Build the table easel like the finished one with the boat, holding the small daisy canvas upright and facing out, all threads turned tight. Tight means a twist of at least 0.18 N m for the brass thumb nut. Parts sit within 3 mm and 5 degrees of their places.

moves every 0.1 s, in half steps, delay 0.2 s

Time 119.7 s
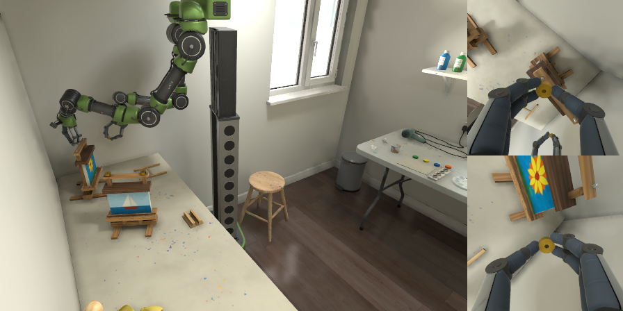C528 R323669628442578477419442507016t500484645i512516646m488516646e417631680 L305651569500600500411500546015t500517645i512485646m488484646e404615572

R455440459481556467500
R452442457484556464500
R446442452487554459500
R442446450489550456500
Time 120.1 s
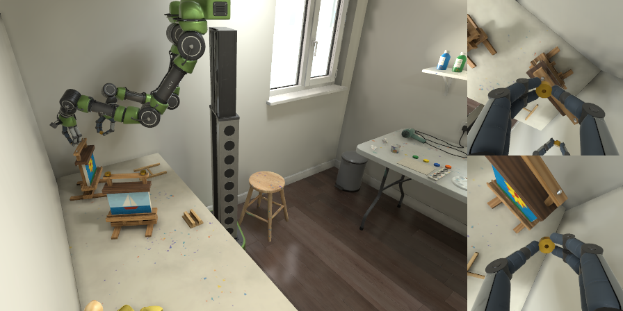C528 R317660622450585484418458538016t500484645i512516646m488516646e404628674 L305651569500600500411500547015t500517645i512485646m488484646e404615572

R439450448496548453500
R440456450500544451500
R446470455503538453500t500508498i500492497
R455488463504530459500
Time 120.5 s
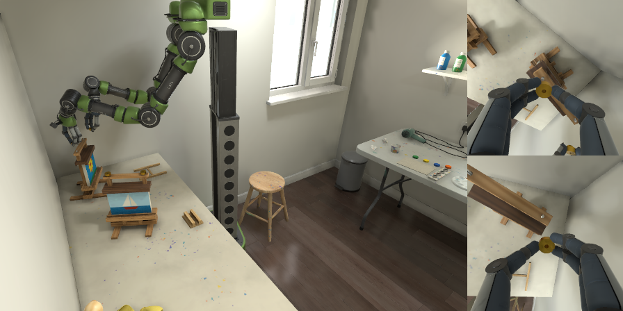C528 R306650613472596493429485569016t500484645i512516646m488516646e384619665 L305651569500600500412500547015t500517645i512485646m488484646e404615572

R473510476505520472500
R486524488504510483500
R498522496503504492500
hold
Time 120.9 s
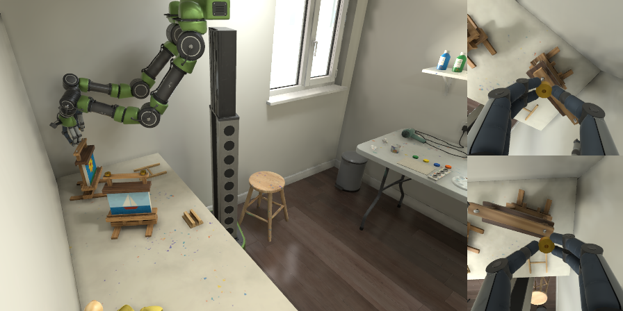C528 R298647605497600499443499582016t500483645i512516646m488516646e367606657 L305651569500600500412500547015t500517645i512485646m488484646e404615572

hold
R502498501499500502500
hold
R502500501 L502500501
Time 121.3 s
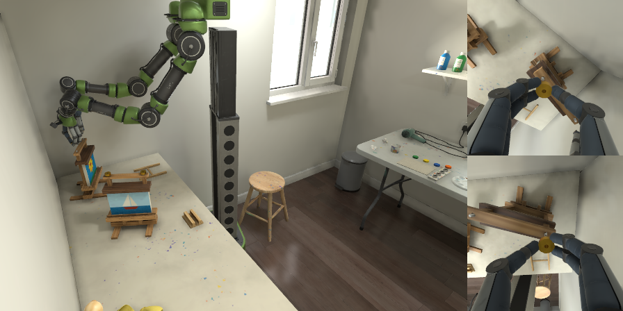C528 R297650605501600500444500583016t500483645i512516646m488516646e365604656 L305651569500600500412500547015t500517645i512485646m488484646e404615572

R504510501 L504510501
R506520502 L506520499
R506530502 L507528500
R504530501 L507528500
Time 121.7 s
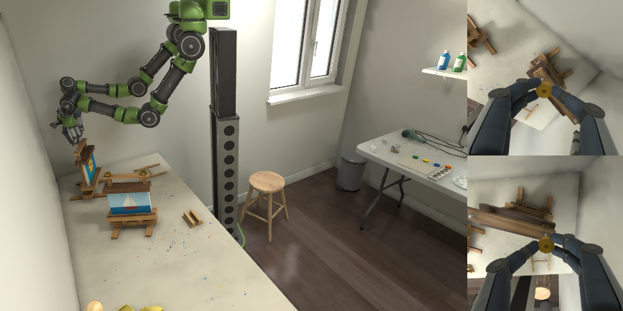C528 R297651605500600500444500583016t500483645i512516646m488516646e366604657 L305651569500600500412500547015t500517645i512485646m488484646e404615572

R504526501 L506526502498500499500
R504522501 L504522501
R503516500 L503516500
R502514501 L503512500
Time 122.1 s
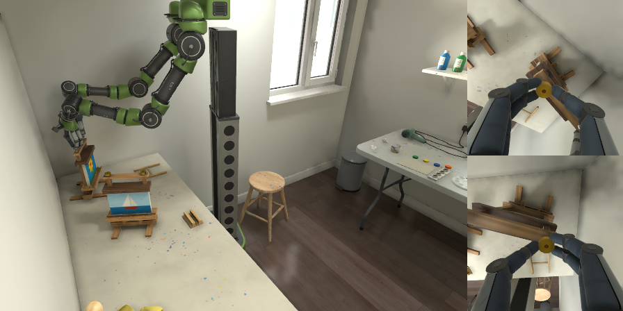C528 R298656605500600500444500583016t500483645i512516646m488516646e366605657 L306656569500600500412500547015t500517645i512485646m488484646e406616572

hold
hold
L502500501
hold
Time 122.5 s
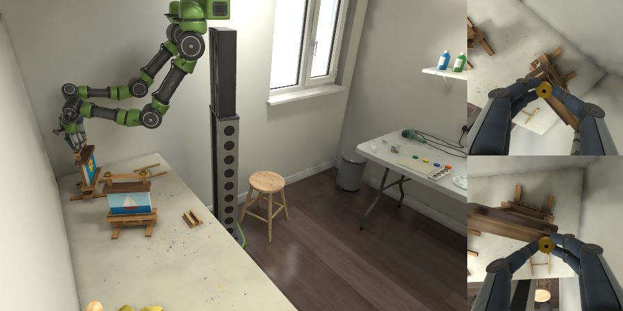C528 R298659605500600500444500583016t500483645i512516646m488516646e366605657 L306659569501600500412501547015t500517645i512485646m488484646e406616572

hold
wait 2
R504496501 L504496501
Rt500509497i500494498
hold
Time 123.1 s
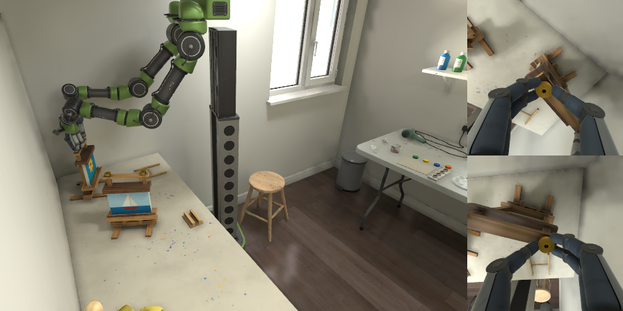C528 R298660605500600500444500583016t500483645i512516646m488516646e366605657 L306660569501600500412501547015t500517645i512485646m488484646e406616572

R504496501
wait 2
R504498501499516502500 L502498501500516503500t500490496m500508497
R503498500499534502500t500510496i500493497m500492497 L502498501500534503500
R503498500500558500500 L503498502502558501500
R501498498500576500500i500493498 L504498505500578500500
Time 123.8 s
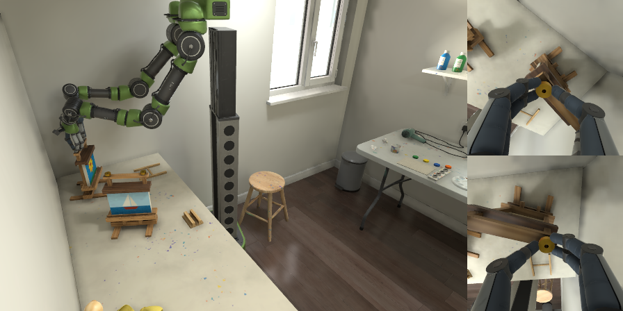C528 R298660605500600499448500586016t500483645i512516646m488516646e367606657 L306660569500600500414500551015t500517645i512485646m488484646e406616572

R501498498500590500500 L505498503500592500500
R500498500500598500500 L505496503500602500500
R500498500499604502500 L505496503500606500500
R499498502497606500500 L505496503500610500500
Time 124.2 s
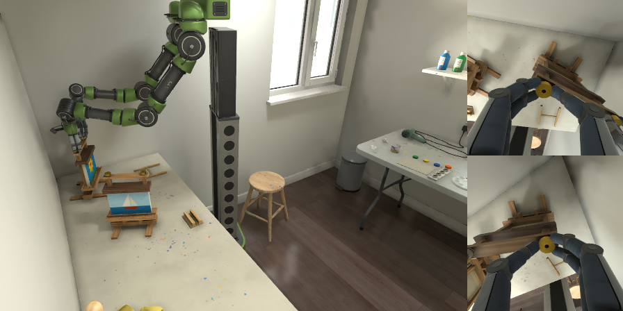C528 R297660605500600500493500600015t500484645i512516646m488516646e373611660 L306660569500600499447500585015t500517645i512485646m488484646e402613570

R502498501497606500500 L504498501500610500500
R502498504497598500500 L504498498501602498500
R503498502499568502500 L503498500501570498500
hold
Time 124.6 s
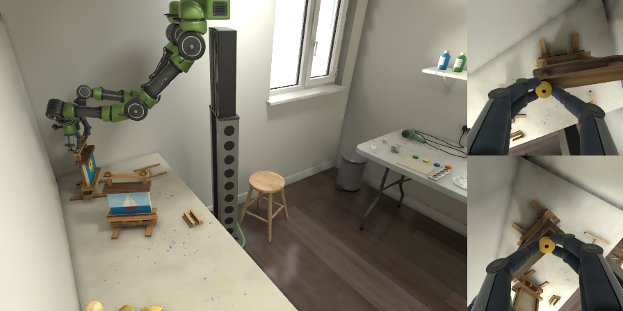C528 R297660605500600500548500588015t500484645i512516646m488516646e381617661 L306660569499600499503501600015t500517645i512485646m488484646e392605567

L504498501500510500500
R503498500500502500500
hold
hold
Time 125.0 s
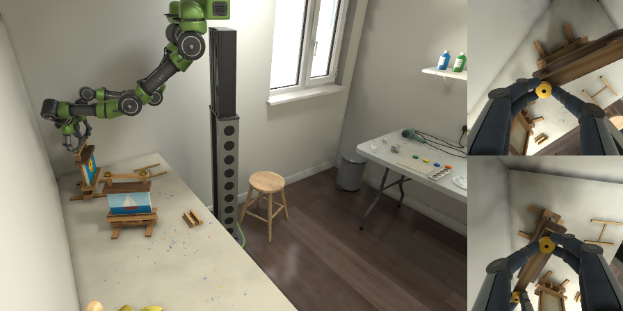C528 R297660605499600499571501570015t500484645i512516646m488516646e384618661 L306660569500600500534500594015t500517645i512485646m488484646e386599567

R502498501
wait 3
R502500501
hold
hold
R503498500500488500500t500504499i500496499m500495499 L502498501500488500500t500495499i500504499m500504499
R501496498500472500500t500501500i500499500m500500501 L500498503500470500500t500499500i500501500m500501500
R502496497500434500500t500499500i500502500m500502500 L499496504500432500500t500502500i500498500m500499500
R502494497500400500500t500497500i500503500m500503500 L499494504500398500500t500503500i500497500m500497500
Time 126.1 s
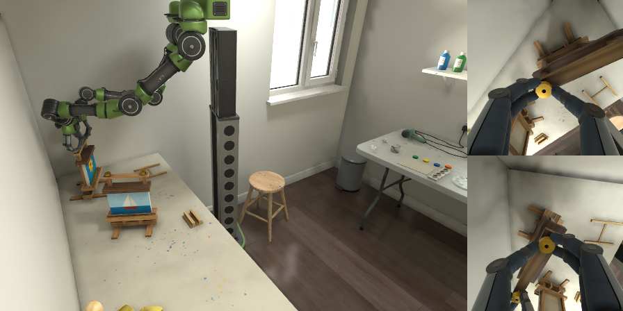C528 R297660605500600499571501570015t500484645i512516646m488516646e384618661 L306660569500600500533500594015t500517645i512485646m488484646e387599567

R504494498500374500500m500503499 L500494503502372501500i500497500
R506494499499366502500i500501500 L499496502500364503500
R507496500499366502500 L497498500500364503500
R509498501499368502500 L497498500502366501500
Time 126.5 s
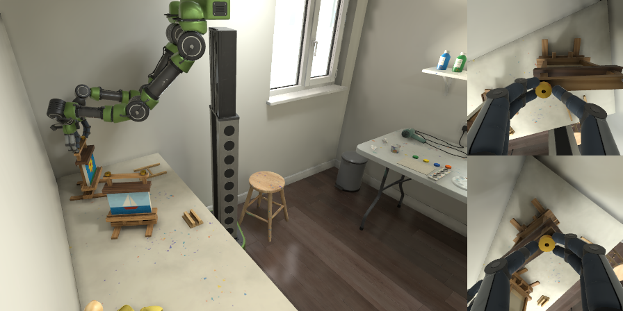C528 R297659604500600500525500597022t500481645i512520647m488519646e378615660 L306659569500600499479501598021t500520645i512482647m488480647e395607568

R505500503500368500500i500500499 L501500498502366501500t500499500
R502502504498376499500 L504502498500374503500
R500500503500414497500 L503502500500414503500
L503500500500456503500
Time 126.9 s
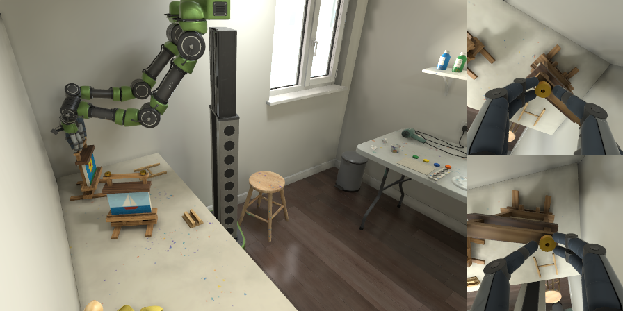C528 R298659605499600500446499584023t500480645i512520647m488520646e368606657 L305659569501600500413501550023t500520645i512481647m488480647e405616572

R503498502500488500500t500499500
Ri500501501
Rt500498500m500500501
Rt500504500i500497501m500497501 Lt500497500i500504500m500504500
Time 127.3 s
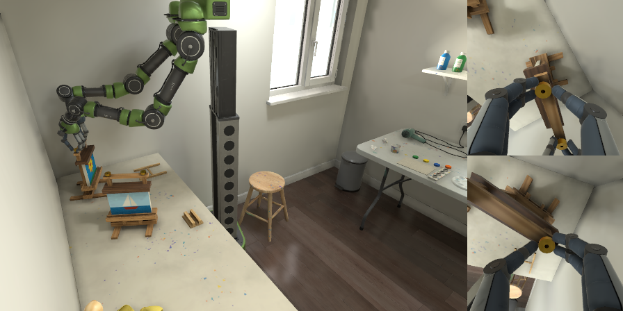C528 R298660605500600500419500559023t500480645i512520646m488520646e362599654 L305660568500600501401499513022t500520645i512481647m488480647e409618574

Rt500505500i500495500m500496500 Lt500498499i500502499m500502499
R500498503500502500500i500494500m500495500 L500498503500502500500t500495498i500505498m500505498
R502498501500506500500t500502499i500497499m500497499 L500498503500508500500t500491497i500507498m500507498
R504496501500518500500t500506497i500495498m500495498 L499496504500518500500t500491497i500507498m500508498
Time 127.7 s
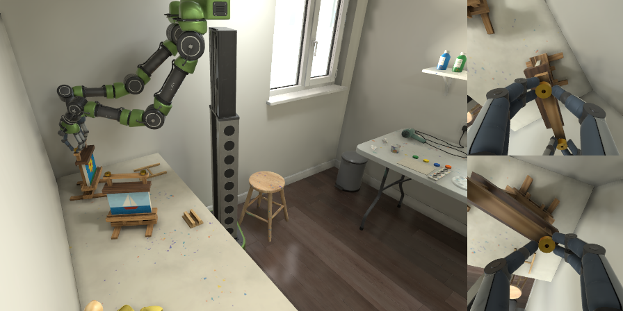C528 R298660605500600499419500558022t500481645i512520647m488519647e362599654 L305660569499600500401499513019t500518645i512483647m488481647e409618574

R506496499500556500500t500510496i500493497m500493497 L500496503498556499500i500507498m500507498
R504496498500596500500i500493497 L501496506498598499500t500492497i500508497
R501496498500624500500i500492497m500492497 L504496505500628500500m500507498
R500496497500634500500 L505496506502638501500
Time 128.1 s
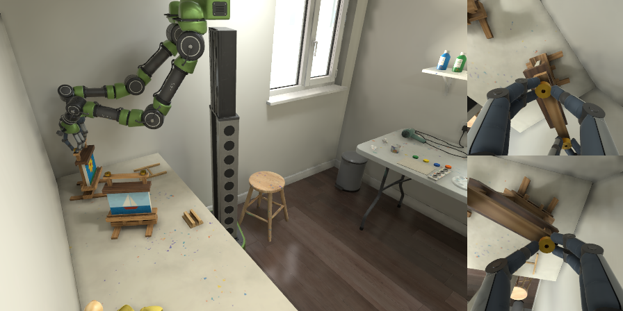C528 R298660605500600500423500564017t500483645i512517647m488517646e364602655 L305660569500600500402500520016t500516644i512484646m488483646e408617574

R498496496497638500500 L507496505502642501500i500507498
R497496498497640500500 L507496505502642501500
R499496502499638502500 L504496501502640501500
R502496504499628502500 L504498498502632501500
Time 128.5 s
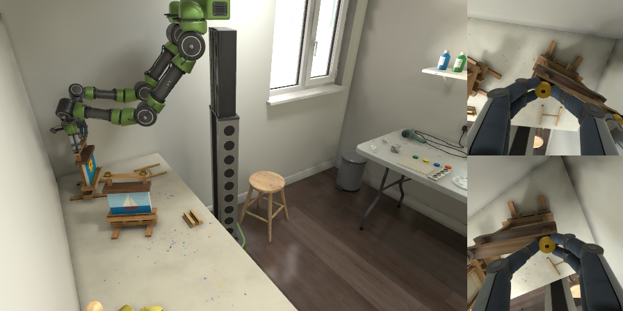C528 R297660605500600501497499600016t500484645i512517646m488517646e375612660 L306660569500600499452501588015t500516644i512484646m488483646e399611569

R502496504498590503500 L504498498503592500500
L504496501501546498500
hold
hold
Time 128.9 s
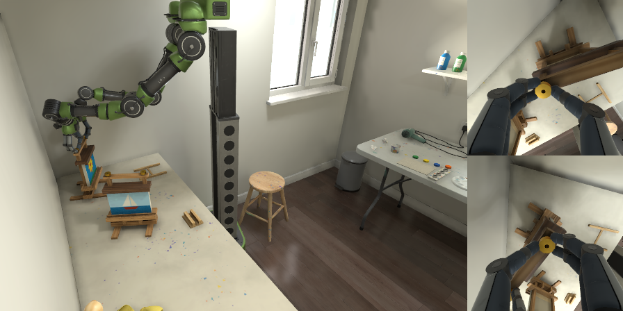C528 R297660605500600499567500574016t500484645i512517646m488517646e383618661 L306660569499600500528500596015t500516644i512484646m488483646e387600567

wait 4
R503496502
hold
hold
R503494500500490500500t500504499i500496499m500496499 L503496502500490500500t500496499i500504499m500504499
R501494498500472500500t500501500i500500501m500499500 L505494503500472500500t500499500i500501500m500501500
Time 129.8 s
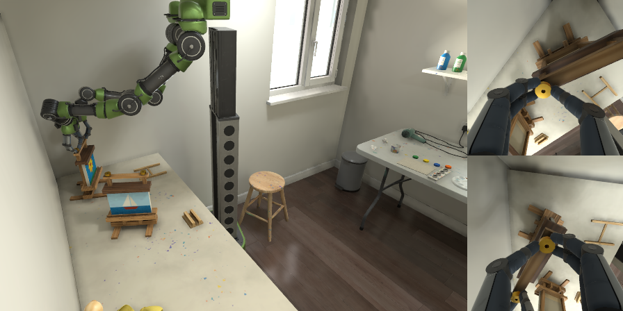C528 R297660605499600499571501570016t500484645i512517646m488517646e384618661 L306660569500600500533500594015t500516644i512484646m488483646e386598567

R502492497500434500500t500499500i500502500m500502500 L504494505499432502500t500501500i500498500m500499500
R504492498502398501500t500497500i500503500m500503500 L502492504499396502500t500502500i500497500m500497500
R506492499500374500500i500502499 L500492503502372501500
R507494500500366500500 L497494500502364501500
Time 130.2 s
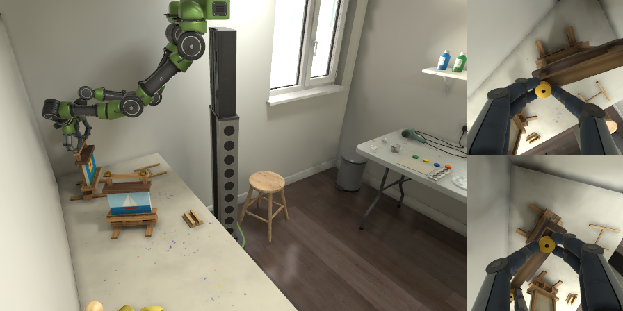C528 R297660605499600499564501577017t500483645i512518647m488517647e383618661 L306660569500600500523500597017t500517645i512484647m488482647e389602567

R509498501500366500500 L497498500502364501500
R506500502500368500500 L497500500502366501500i500499500m500501500
R503502502498370499500 L501502498500366503500t500501500
R502502504498376499500t500499500 L504502498500374503500i500499500
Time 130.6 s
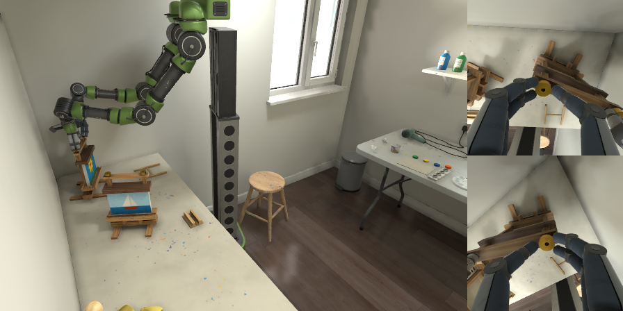C528 R298659605499600500494499600023t500480645i512520647m488520646e373611659 L305659569500600499449501586021t500519645i512481647m488479647e401612570

R503500502498414499500 L504502498500412503500t500501500
R503498502 L503500500
R503498502500488500500t500499500
Rt500499500
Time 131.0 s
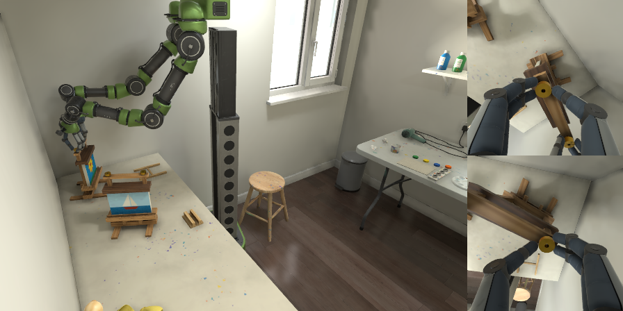C528 R298659605499600499422500563023t500480645i512520646m488520646e363601654 L305659569500600500402500519022t500520645i512480647m488480647e408618574

Rm500501500
hold
Lt500501500m500499500
hold
R502500501 L502500501t500502501
hold
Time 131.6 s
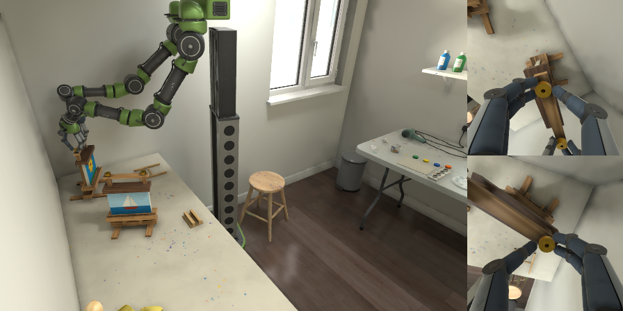C528 R298659605500600499419500559025t500479645i512520646m488521647e362600654 L305660569500600500401500514023t500521645i512480647m488480647e408618574

Li500499500
hold
L504498501
hold
Rt500505500i500496500m500495500 Lt500494500i500505500m500505500
hold
R503498500500504500500i500496500m500495500 L502498501500504500500i500505500m500505500
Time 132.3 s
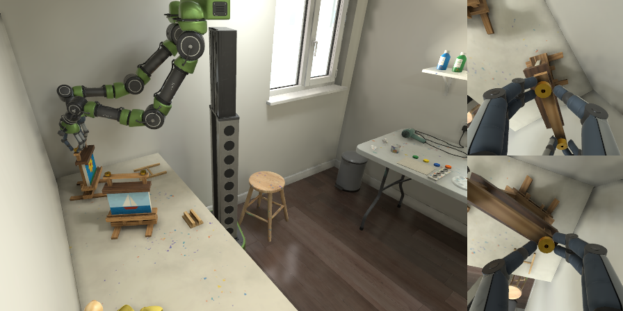C528 R298660605500600499419500559025t500479645i512520646m488521647e362600654 L305660569500600500401500514026t500522646i512479647m488479647e409618574

R504498501500508500500t500502499i500499499m500498499 L500498500500508500500t500497499i500502499m500502499
R506498499500534500500t500504498i500497499m500496498 L499498502500536500500t500493497i500505498m500505498
R504496498500576500500t500507497i500495498m500495498 L499498504498578499500t500491496i500507497m500507497
R502496497500614500500 L501496506498614499500
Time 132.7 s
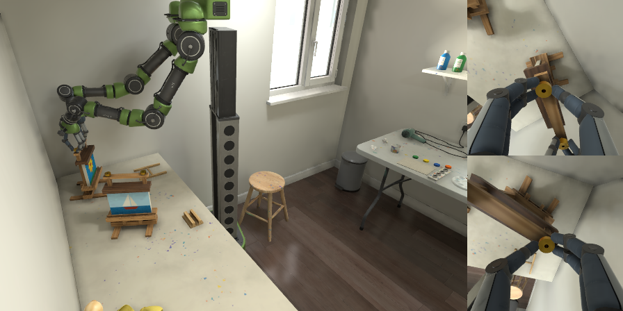C528 R298660605500600499420500560018t500482645i512517646m488518647e362600654 L305660569500600500401500516018t500518646i512483647m488482647e408618574

R500496497500632500500m500495498 L505494506500634500500t500492497m500508498
R500496497498638499500 L507494505502640501500i500507498
R498496499497638500500 L507496505502642501500
R498496499497638500500t500506498i500494498m500493498 L506496502502642501500m500508497
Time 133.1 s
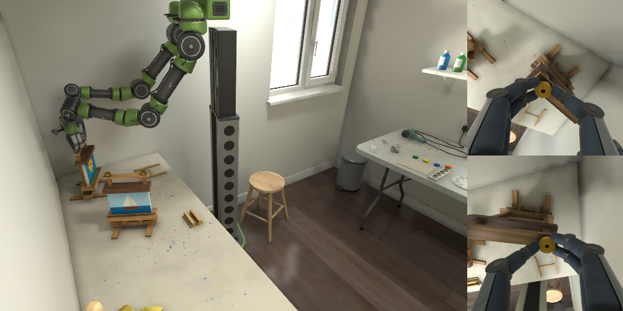C528 R297660605500600501466499594016t500484644i512517646m488517646e370609658 L305660569501600499426502568015t500516645i512483646m488483646e403614571

R500498503499636502500t500507498i500493498 L506498499502640501500
R502498504499610502500t500508497m500492497 L504496498503614500500
R502498504498566503500i500493498m500492498 L504496501503568500500
R502496501499528502500t500507497i500494498m500494498
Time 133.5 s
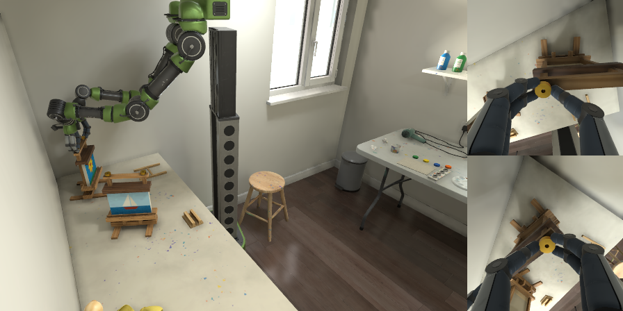C528 R297660605501600500539500592016t500484644i512517646m488517646e381617661 L306660569500600499494501600015t500516645i512483646m488483647e391604567

Rt500505499i500495499m500495499
hold
hold
Rt500506498
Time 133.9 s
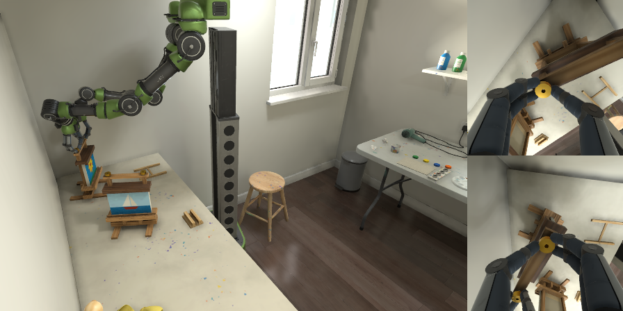C528 R297660605500600499572501570016t500484645i512516646m488517646e384618661 L306660569500600500534500594015t500516645i512484646m488483646e386599567

hold
hold
L503494500
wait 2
L503496502
R503498502500494500500t500503499i500498499m500497499 L503496502500494500500t500496499i500503499m500504499
R503498500500482500500t500500501i500499500m500499500 L504494505500484500500t500500499i500500501m500501500
R503496500500454500500t500498500i500502500m500502500 L504494505500454500500t500501500i500498500m500498500
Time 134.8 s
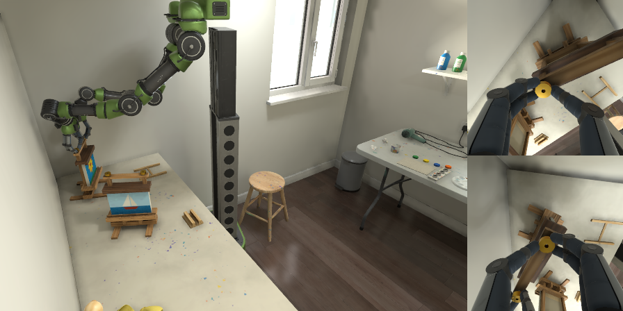C528 R297660605500600499572501570016t500483645i512516646m488517646e384618661 L306660569500600500533500594015t500516645i512484646m488483646e386599567

R504494498502416501500t500497500i500503500m500503500 L502492504499414502500t500502500i500497500m500497500
R506494499502384501500t500497499i500503500m500504500 L500494503500382500500t500503500
R506494499499368502500 L499494502502366501500
R506496499497366500500m500501500 L497496500502364501500
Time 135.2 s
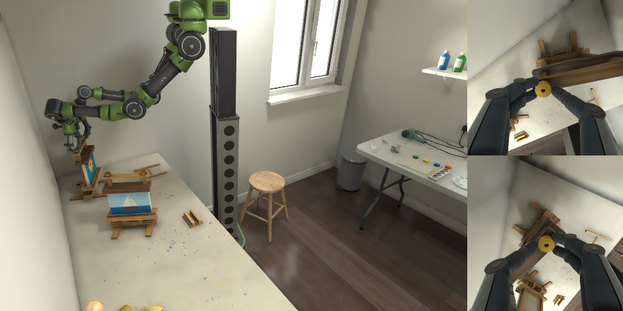C528 R297659605500600501544500590021t500481646i512519647m488519647e382617661 L306659570500600499499501600021t500518645i512481647m488480647e390603567

R507498500498368499500 L497498500502364501500
R505500503500368500500 L498502499502366501500
R501502506500370500500 L504504498500366503500
R502500504498394499500 L504502498500392503500
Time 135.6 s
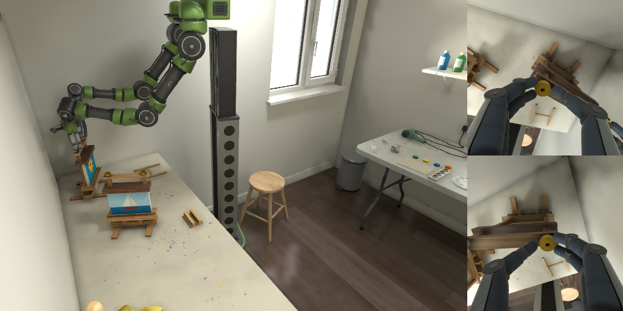C528 R298659604499600500474500597024t500479645i512521647m488521647e372610659 L305659569500600500433501574023t500520645i512480647m488480647e402613570

R503498502498436499500 L504500501499436502500
Lt500501501
Rt500499501 L504500501i500499500
Lt500501500
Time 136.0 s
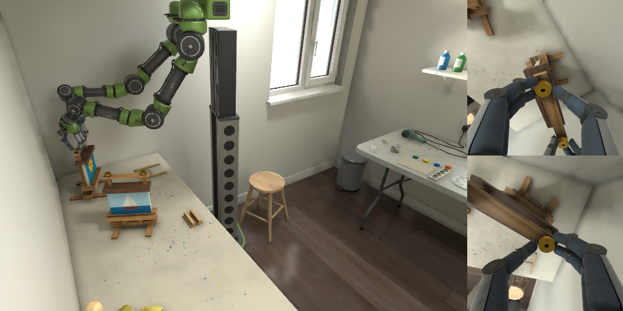C528 R298660605500600499420500561025t500479645i512521647m488521647e362600654 L305659569500600500401499516023t500520645i512480647m488480647e408618574

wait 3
L503500500
hold
hold
Rt500506500i500495500m500495500 L502500501t500496501i500505500m500505500
R503500500500502500500
R504498501500506500500t500502500i500498500m500498500 L499498502500506500500t500495500i500505500
